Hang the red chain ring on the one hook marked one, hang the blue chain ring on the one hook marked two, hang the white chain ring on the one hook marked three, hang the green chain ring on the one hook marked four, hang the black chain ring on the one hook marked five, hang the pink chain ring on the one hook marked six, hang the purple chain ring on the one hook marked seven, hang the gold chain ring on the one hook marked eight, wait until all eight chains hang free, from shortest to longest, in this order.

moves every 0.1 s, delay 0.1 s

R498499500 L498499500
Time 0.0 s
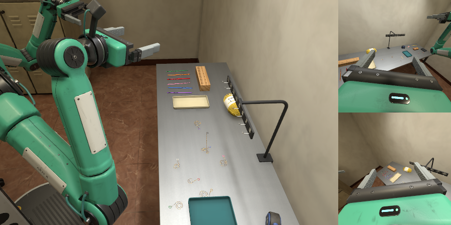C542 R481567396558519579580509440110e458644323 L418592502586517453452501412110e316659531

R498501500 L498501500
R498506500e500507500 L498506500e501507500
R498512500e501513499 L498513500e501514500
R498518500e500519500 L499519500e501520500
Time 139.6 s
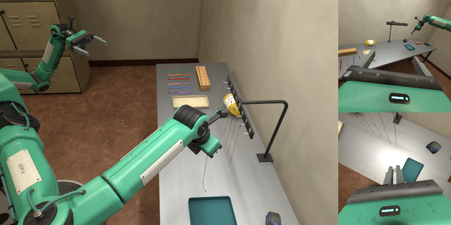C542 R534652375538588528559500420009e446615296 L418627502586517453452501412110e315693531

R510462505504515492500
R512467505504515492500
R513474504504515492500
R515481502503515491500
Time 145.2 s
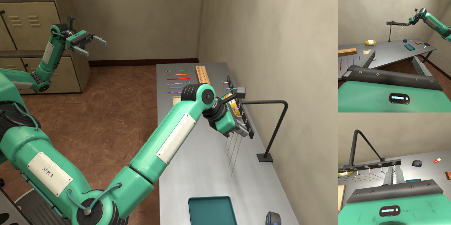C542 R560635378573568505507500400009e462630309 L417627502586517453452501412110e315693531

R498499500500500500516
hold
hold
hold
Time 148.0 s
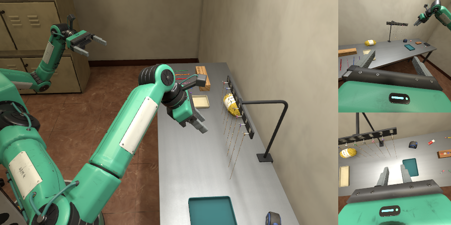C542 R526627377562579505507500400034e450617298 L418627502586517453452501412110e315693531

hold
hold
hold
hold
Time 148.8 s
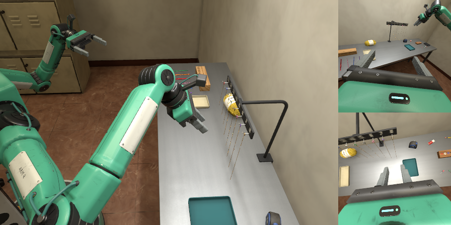C542 R526627377562579505507500400034e450617298 L418627502586517453452501412110e315693531

hold
hold
hold
hold
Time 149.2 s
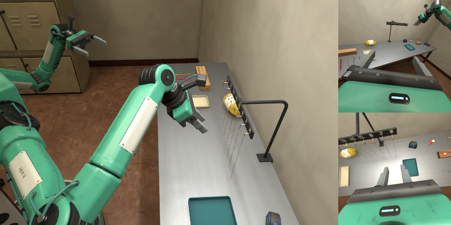C542 R526627377562579505507500400034e450617298 L418627502586517453452501412110e315693531

hold
hold
hold
hold
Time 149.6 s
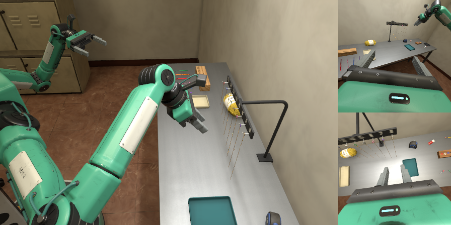C542 R526627377562579505507500400034e450617298 L418627502586517453452501412110e315693531

hold
hold
hold
hold
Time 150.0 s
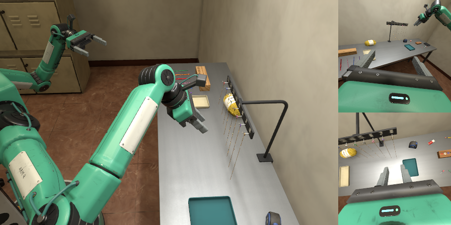C542 R526627377562579505507500400034e450617298 L418627502586517453452501412110e315693531

hold
hold
hold
hold
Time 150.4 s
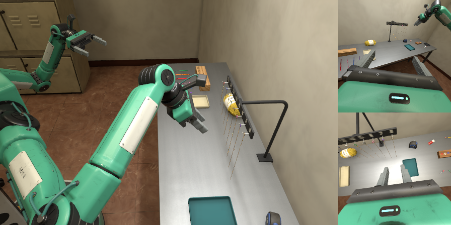C542 R526627377562579505507500400034e450617298 L418627502586517453452501412110e315693531

hold
hold
hold
hold
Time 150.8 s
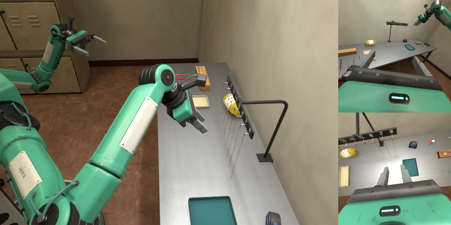C542 R526627377562579505507500400034e450617298 L418627502586517453452501412110e315693531

hold
hold
hold
hold
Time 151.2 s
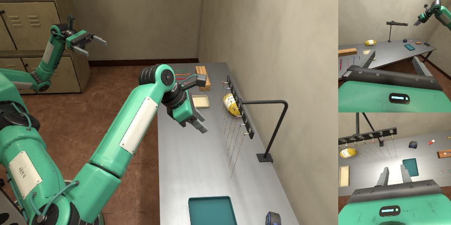C542 R526627377562579505507500400034e450617298 L418627502586517453452501412110e315693531

hold
hold
hold
hold
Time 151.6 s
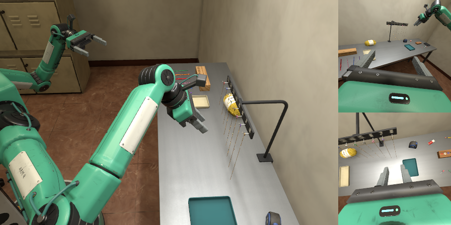C542 R526627377562579505507500400034e450617298 L418627502586517453452501412110e315693531

hold
hold
hold
hold
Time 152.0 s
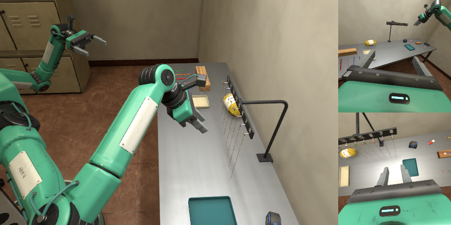C542 R526627377562579505507500400034e450617298 L418627502586517453452501412110e315693531

hold
hold
hold
hold
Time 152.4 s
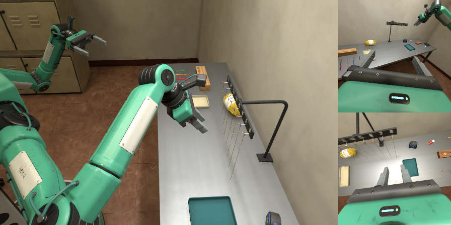C542 R526627377562579505507500400034e450617298 L418627502586517453452501412110e315693531

hold
hold
hold
hold
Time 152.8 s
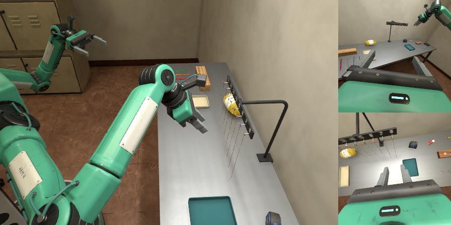C542 R526627377562579505507500400034e450617298 L418627502586517453452501412110e315693531

hold
hold
hold
hold
